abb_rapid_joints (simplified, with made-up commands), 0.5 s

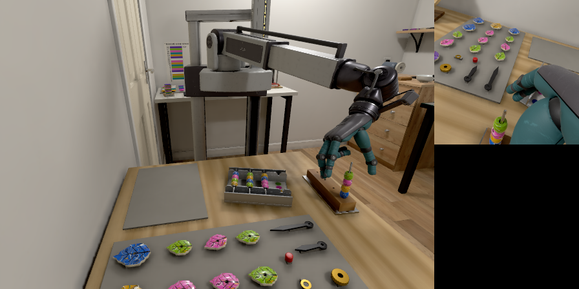R joints -30 82 250 -44 -79 129, 786 271 101, 43 6 -90, 13 -99 -1, 93, tips 15 -9 122, 23 103 119, 6 102 123, -9 30 74, -18 31 65. Torso joints 683. Camera 1247 -14 372, -92 -3 -40, -2 100 -2
MoveAbsJ [-30.4,81.6,249.5,-44.2,-78.9,129.3], v10, fine, tool0;
g_MoveTo 93.1;
Set_thumb [14.6,-9.2,122.1];
Set_index [23.1,102.6,119.3];
Set_middle [6.2,101.9,123.3];
Set_ring [-8.6,30.0,74.3];
Set_little [-17.5,31.0,65.3];
Set_torso [683.0];

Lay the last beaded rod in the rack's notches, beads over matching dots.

MoveAbsJ [-30.5,84.0,246.9,-44.2,-80.8,126.3], v80, fine, tool0;
g_MoveTo 76.5;
Set_thumb [14.8,2.8,122.2];
Set_index [23.8,93.4,122.1];
Set_middle [6.3,91.2,123.2];
Set_ring [-8.6,31.0,77.3];
Set_little [-17.5,32.0,70.5];
